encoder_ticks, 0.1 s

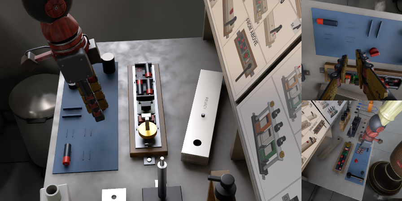R joints 20 13 38 108 -13 11 17, 486 -177 67, 15 -10 -98, 42 91 -3, 20. Torso joints 259. Camera 219 -725 707, 42 56 -72, 79 -62 -2
2275,2193,2486,3275,1901,2171,2243,20,259

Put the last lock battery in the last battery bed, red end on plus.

2295,2204,2455,3326,1891,2147,2008,20,259
